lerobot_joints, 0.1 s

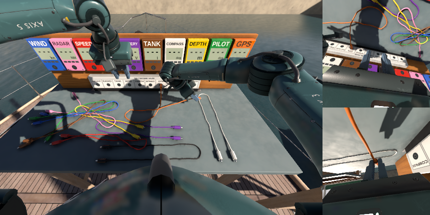R joints 93 9 -111 69 -107 106 -40, 551 -172 57, 10 -69 -72, 99 15 0, 12. L joints 113 39 -97 104 -89 84 -115, 503 146 210, 35 0 -94, 0 100 0, 31. Torso joints 361. Base. Head 0 46. Camera 110 0 440, 70 0 -72, 0 -100 0
{"right_j1.pos": 93.4, "right_j2.pos": 9.2, "right_j3.pos": -111.5, "right_j4.pos": 69.0, "right_j5.pos": -107.1, "right_j6.pos": 105.8, "right_j7.pos": -40.4, "right_grip.pos": 11, "left_j1.pos": 112.7, "left_j2.pos": 38.9, "left_j3.pos": -96.6, "left_j4.pos": 104.0, "left_j5.pos": -89.4, "left_j6.pos": 84.4, "left_j7.pos": -114.9, "left_grip.pos": 28, "t1.pos": 361.2, "forward.pos": 0.0, "left.pos": 0.0, "turn_left.pos": 0.0, "pan.pos": 0.0, "tilt.pos": 45.9}

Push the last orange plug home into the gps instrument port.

{"right_j1.pos": 105.4, "right_j2.pos": 16.0, "right_j3.pos": -115.2, "right_j4.pos": 80.2, "right_j5.pos": -101.9, "right_j6.pos": 101.2, "right_j7.pos": -47.6, "right_grip.pos": 0, "left_j1.pos": 112.8, "left_j2.pos": 38.8, "left_j3.pos": -96.6, "left_j4.pos": 103.8, "left_j5.pos": -89.3, "left_j6.pos": 84.5, "left_j7.pos": -114.9, "left_grip.pos": 28, "t1.pos": 360.2, "forward.pos": 0.0, "left.pos": 0.0, "turn_left.pos": 0.0, "pan.pos": -0.1, "tilt.pos": 45.9}
